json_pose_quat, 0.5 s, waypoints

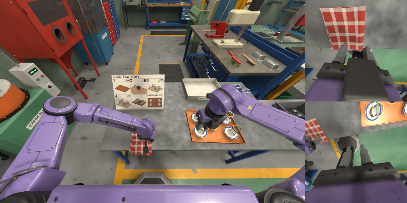R 350 -237 1086, 0 0 -100, 2 -100 0, 27. L 360 38 886, 7 3 -100, -17 -99 -4, 52. Base. Head 0 50. Camera 127 0 1544, 64 0 -77, 0 -100 0
{"right": {"position": [0.350, -0.237, 1.086], "rotation": [0.000, -1.000, -0.012, 0.002], "gripper": 0.027}, "left": {"position": [0.360, 0.038, 0.886], "rotation": [0.016, -0.996, 0.085, -0.036], "gripper": 0.052}, "base": [0.000, 0.000, 0.000], "head": [0.002, 0.872]}

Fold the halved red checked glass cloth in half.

{"left": {"position": [0.371, 0.028, 0.885], "rotation": [-0.002, -1.000, -0.001, -0.001], "gripper": 0.055}}
